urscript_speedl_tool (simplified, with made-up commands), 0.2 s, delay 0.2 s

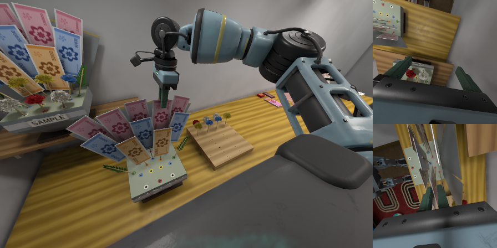R -87 244 393, -17 98 -9, -43 0 90, 14. L -534 78 199, 0 100 0, -90 -1 -43, 110. Base. Head -26 41. Camera 649, 0 66 75, 100 0 0

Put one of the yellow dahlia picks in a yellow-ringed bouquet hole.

right: speedl(in_tool([-0.028, 0.006, -0.073, -0.03, -0.02, -0.09]), a=5)
right: rq_move(223)
left: speedl(in_tool([0.000, 0.000, 0.000, 0.00, 0.00, 0.00]), a=5)
left: rq_move(0)
set_base([0.000, 0.000, 0.00])
set_head([0.00, 0.00])
